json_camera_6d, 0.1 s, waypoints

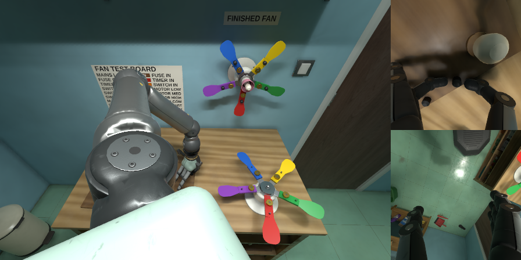R 540 325 134, 0 74 67, -44 -60 66, 126, tips 0 -75 145, 23 74 147, 0 74 147, -23 74 147. L -20 233 896, -1 75 66, 73 -44 52, 28, tips 0 24 129, 23 -100 131, 0 -22 131, -23 -102 129. Base. Head 64 42. Camera 785, 0 -74 -67
{"right": {"position": [0.540, 0.325, 0.134], "rotation": [-0.898, 0.297, -0.326, -0.441, -0.604, 0.664], "gripper": 0.126, "thumb": [0.000, -0.075, 0.145], "index": [0.023, 0.074, 0.147], "middle": [0.000, 0.074, 0.147], "ring": [-0.023, 0.074, 0.147]}, "left": {"position": [-0.020, 0.233, 0.896], "rotation": [-0.684, -0.489, 0.542, 0.730, -0.443, 0.521], "gripper": 0.028, "thumb": [0.000, 0.024, 0.129], "index": [0.023, -0.100, 0.131], "middle": [0.000, -0.022, 0.131], "ring": [-0.023, -0.102, 0.129]}, "base": [0.000, 0.000, 0.000], "head": [1.114, 0.739]}

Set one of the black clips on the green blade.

{"right": {"position": [0.540, 0.325, 0.134], "rotation": [-0.898, 0.298, -0.325, -0.441, -0.605, 0.663], "gripper": 0.126, "thumb": [0.000, -0.075, 0.145], "index": [0.023, 0.074, 0.147], "middle": [0.000, 0.074, 0.147], "ring": [-0.023, 0.074, 0.147]}, "left": {"position": [-0.021, 0.233, 0.895], "rotation": [-0.677, -0.490, 0.550, 0.736, -0.437, 0.517], "gripper": 0.026, "thumb": [0.000, 0.022, 0.130], "index": [0.023, -0.103, 0.128], "middle": [0.000, -0.020, 0.131], "ring": [-0.023, -0.103, 0.129]}, "base": [0.000, 0.000, 0.000], "head": [1.106, 0.740]}
